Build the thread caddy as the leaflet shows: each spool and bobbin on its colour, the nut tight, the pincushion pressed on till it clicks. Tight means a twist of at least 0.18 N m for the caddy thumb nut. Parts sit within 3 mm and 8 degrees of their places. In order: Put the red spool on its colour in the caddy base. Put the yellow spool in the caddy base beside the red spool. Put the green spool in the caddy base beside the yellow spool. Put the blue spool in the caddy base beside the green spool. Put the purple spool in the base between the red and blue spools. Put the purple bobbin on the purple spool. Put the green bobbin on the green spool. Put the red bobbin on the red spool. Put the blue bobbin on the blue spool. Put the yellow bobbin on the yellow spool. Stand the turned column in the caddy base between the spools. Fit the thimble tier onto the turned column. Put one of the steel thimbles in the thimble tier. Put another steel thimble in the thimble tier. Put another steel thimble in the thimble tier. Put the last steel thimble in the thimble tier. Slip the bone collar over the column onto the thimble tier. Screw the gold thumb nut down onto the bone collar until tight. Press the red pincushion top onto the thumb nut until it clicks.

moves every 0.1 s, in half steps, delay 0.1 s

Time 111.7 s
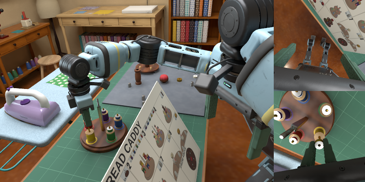C531 R450623400500600500543500410019e506576452 L542578329500600500466500594110e563557264

R496526498
R498526499
R500518500
R500518500
R500520500
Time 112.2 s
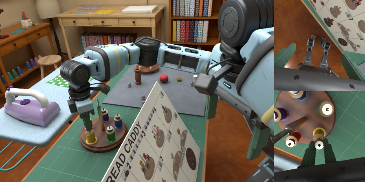C531 R449628400500600500544500410019e506578452 L542578329500600500466500594110e563557264

R500520500
R500518500
R500512500
hold
hold
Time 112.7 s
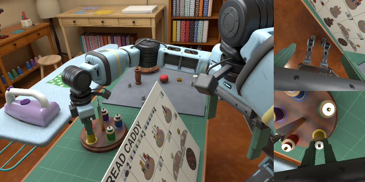C531 R449632400500600500544500410019e506580452 L542578329500600500466500594110e563557264

R499502502503502499515
hold
hold
hold
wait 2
R500482500
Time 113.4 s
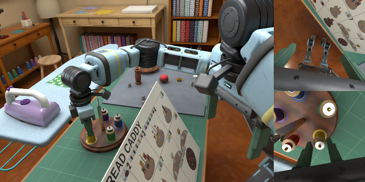C531 R449632400500600501543501410034e506580452 L542578329500600500466500594110e563557264

R499464506497500501500
R496454533497504501500e507490518
R494452563500510500518
R494456587500512500500
R500466600500512500500
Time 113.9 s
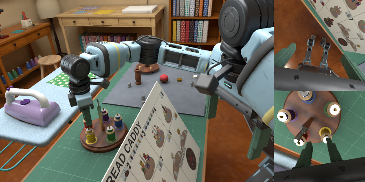C531 R448622409500600500539500408034e509576459 L542578329500600500466500594110e563557264

R514476607500508500500
R528484606
R542492604501498498500e549514576
R550500601501494498500e556522577
R552504600500494500500e561524575
